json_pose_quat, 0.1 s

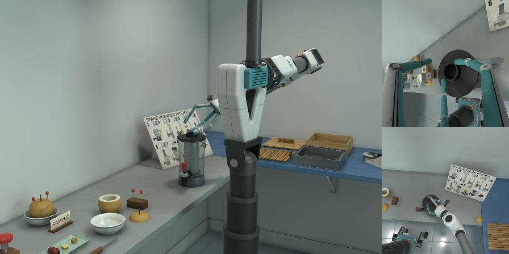R 427 -264 269, 51 61 -61, -39 -48 -79, 67, tips 0 -47 199, 33 15 201, -33 14 201. Base. Camera -772 1390 716, 58 -79 -21, -81 -59 0
{"arm": {"position": [0.427, -0.264, 0.269], "rotation": [0.412, -0.846, 0.302, -0.153], "gripper": 0.067, "thumb": [0.000, -0.047, 0.199], "index": [0.033, 0.015, 0.201], "middle": [-0.033, 0.014, 0.201]}, "base": [0.000, 0.000, 0.000]}

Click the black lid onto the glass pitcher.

{"arm": {"position": [0.423, -0.298, 0.293], "rotation": [0.392, -0.840, 0.342, -0.154], "gripper": 0.072, "thumb": [0.000, -0.051, 0.199], "index": [0.036, 0.016, 0.201], "middle": [-0.035, 0.016, 0.201]}}
